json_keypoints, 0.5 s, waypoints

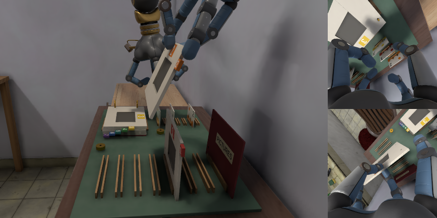R 696 -169 1183, -42 -1 -91, 91 0 -42, 0, tips 0 -9 178, 116 0 177, -1 10 178, -116 0 177. L 703 129 1010, 19 0 -98, -1 100 0, 72, tips 0 57 188, 34 0 132, 0 -35 153, -35 0 132. Base. Camera 613 -627 1217, 13 93 -34, 99 -12 5
{"right": {"points": [746.3, -168.8, 1291.8, 686.6, -169.4, 1187.3, 704.7, -169.4, 1178.8], "thumb": [0.0, -9.0, 178.0], "index": [115.9, 0.0, 177.3], "middle": [-0.5, 10.0, 177.8], "ring": [-115.9, 0.2, 176.9]}, "left": {"points": [680.2, 129.2, 1127.7, 703.0, 175.3, 1010.0, 703.6, 83.7, 1009.9], "thumb": [0.0, 56.7, 187.7], "index": [34.1, -0.1, 131.8], "middle": [-0.1, -34.5, 152.6], "ring": [-34.7, 0.3, 131.6]}, "base": [0.0, 0.0, 0.000]}

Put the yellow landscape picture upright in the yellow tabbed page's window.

{"right": {"points": [746.9, -168.3, 1291.8, 687.0, -169.0, 1187.3, 705.2, -169.0, 1178.8], "thumb": [0.0, 11.1, 164.8], "index": [115.8, 0.0, 177.4], "middle": [-0.4, -18.5, 156.4], "ring": [-115.6, 0.2, 177.0]}, "left": {"points": [680.3, 128.3, 1092.7, 702.7, 185.0, 975.0, 703.3, 72.8, 974.6], "thumb": [0.0, 70.4, 183.0], "index": [34.2, 0.0, 131.7], "middle": [-0.1, -40.4, 162.5], "ring": [-34.8, 0.3, 131.5]}, "base": [0.1, -0.2, 0.000]}
